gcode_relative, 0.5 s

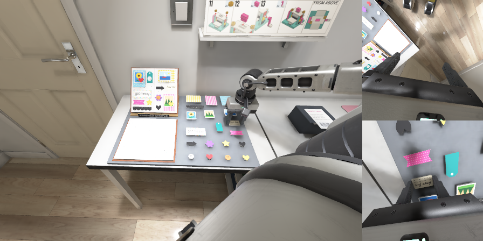R 320 -489 832, 0 0 -100, 60 80 0, 49. L 388 110 1228, 0 0 -100, 0 100 0, 110. Base. Head -35 46. Camera 106 -46 1287, 57 -40 -72, -57 -82 0

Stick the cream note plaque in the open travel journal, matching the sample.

T1 G91 G1 X15.5 Y36.8 Z20.4 A0.0 B0.0 C0.0 S44.8
